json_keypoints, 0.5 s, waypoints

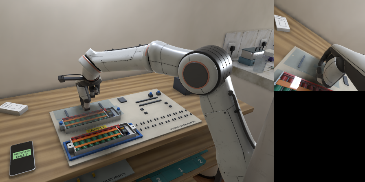R 660 390 842, 0 0 -100, 99 15 0, 0, tips 24 52 155, 26 79 157, 9 62 93, -14 58 84, -30 58 75. Base. Camera -213 385 1360, 86 -23 -45, -24 -97 4
{"arm": {"points": [659.9, 389.6, 961.9, 649.7, 388.1, 842.0, 669.5, 391.0, 841.9], "thumb": [24.4, 52.1, 154.8], "index": [25.8, 79.4, 156.9], "middle": [9.5, 62.3, 93.4], "ring": [-14.1, 57.8, 83.8], "little": [-30.3, 58.1, 75.5]}, "base": [0.0, 0.0, 0.000]}

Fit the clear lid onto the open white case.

{"arm": {"points": [632.8, 381.8, 995.1, 622.6, 380.3, 875.1, 642.4, 383.2, 875.0], "thumb": [25.6, 63.7, 149.5], "index": [27.9, 68.3, 150.7], "middle": [9.5, 63.3, 89.4], "ring": [-14.8, 60.3, 79.6], "little": [-30.3, 59.1, 72.5]}, "base": [-0.1, -0.1, 0.000]}
